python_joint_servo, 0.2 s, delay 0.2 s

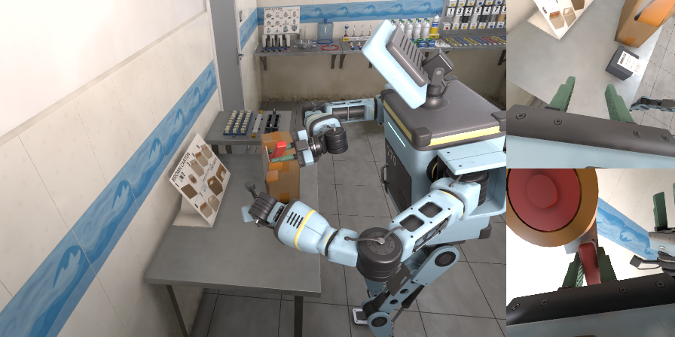R joints 95 10 -82 113 8 -100 42, 516 35 467, 98 6 -20, -17 74 -65, 22. L joints 90 39 -78 78 112 -60 133, 582 136 299, 15 -68 -72, -97 -23 1, 51. Torso joints 505. Base. Camera 521 958 1044, 6 -83 -56, -100 -3 -7
right.servo_j([1.666, 0.173, -1.423, 1.967, 0.140, -1.751, 0.727])
right.gripper.move(0.022)
left.servo_j([1.563, 0.687, -1.367, 1.358, 1.948, -1.046, 2.319])
left.gripper.move(0.051)
torso.move(0.505)
base.move(0.000, 0.000, 0.000)

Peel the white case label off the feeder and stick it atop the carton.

right.servo_j([1.668, 0.173, -1.425, 1.968, 0.140, -1.753, 0.722])
right.gripper.move(0.000)
left.servo_j([1.562, 0.687, -1.367, 1.359, 1.948, -1.046, 2.319])
base.move(0.027, 0.067, 0.071)
